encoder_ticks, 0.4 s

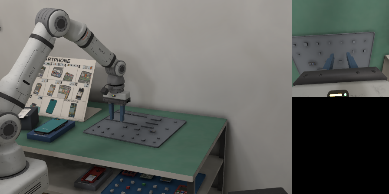R joints 18 32 100 0 48 -18, 576 -171 874, 0 0 -100, 2 100 0, 40. Torso joints 432. Base. Camera -952 -996 1539, 87 39 -31, 41 -91 -1
2257,2416,3189,2051,2589,1847,40,432,0,0,2048

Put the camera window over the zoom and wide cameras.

2340,2514,3013,2050,2663,1778,40,432,0,0,2048
